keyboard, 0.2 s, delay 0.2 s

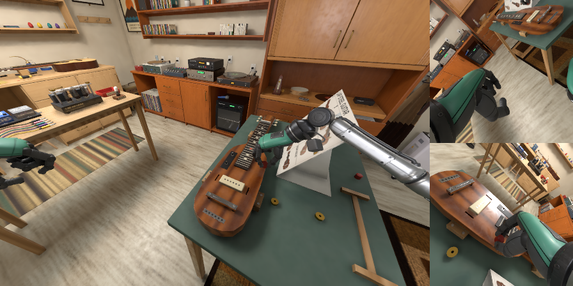R 177 370 361, 1 100 -1, -93 1 37, 11, tips 14 31 124, 23 55 125, 6 59 126, -10 43 56, -22 42 51. L -450 288 229, 0 100 0, -68 0 -73, 13, tips 17 -27 106, 17 -67 108, 6 -43 74, -10 -40 66, -21 -39 59. Base. Head 0 30. Camera 1293, 0 61 79, 100 0 0

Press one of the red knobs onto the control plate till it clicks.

R> a30 r2 w29 q7 x11
